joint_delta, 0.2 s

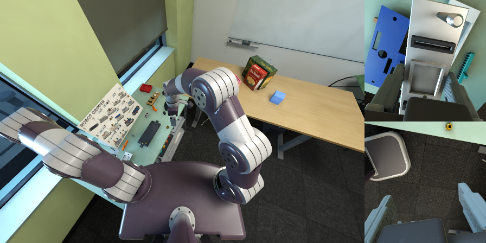R joints -33 25 22 86 0 48 -54, 416 48 317, -1 0 -100, 100 -5 -1, 94. L joints 64 42 28 109 -1 1 -72, 198 469 119, 0 1 -100, -17 -99 -1, 60. Torso joints 827. Base. Head 0 58. Camera 11 3 909, 53 0 -85, 0 -100 0

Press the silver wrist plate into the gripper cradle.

R500491523486500499500500 L397500511565520431552490 T502 B500500500
